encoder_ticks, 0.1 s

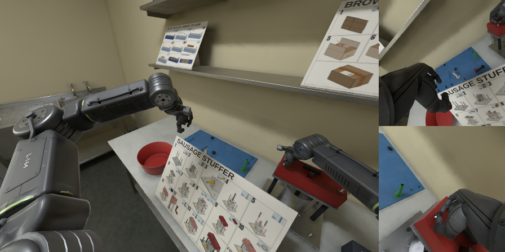R joints 82 19 -83 54 58 -59 41, 724 -128 250, 0 0 -100, 100 0 0, 4, tips 15 26 91, 16 49 91, 5 37 54, -9 35 48, -18 35 43. L joints 114 69 -92 118 79 -80 50, 493 272 435, 0 0 -100, -100 0 0, 15, tips 14 -20 90, 14 -59 91, 6 -37 63, -8 -34 56, -18 -33 50. Torso joints 820. Base. Head 30 31. Camera 133 46 712, 74 43 -52, 50 -87 0
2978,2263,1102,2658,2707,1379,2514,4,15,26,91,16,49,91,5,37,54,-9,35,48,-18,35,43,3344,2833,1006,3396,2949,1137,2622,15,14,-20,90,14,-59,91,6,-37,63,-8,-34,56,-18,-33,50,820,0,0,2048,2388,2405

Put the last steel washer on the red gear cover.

2972,2261,1101,2653,2704,1386,2514,0,15,31,88,16,44,89,5,37,55,-9,35,48,-18,35,43,3344,2833,1006,3395,2949,1137,2622,15,14,-20,90,14,-58,91,6,-37,63,-8,-34,55,-17,-33,50,819,0,0,2048,2387,2406
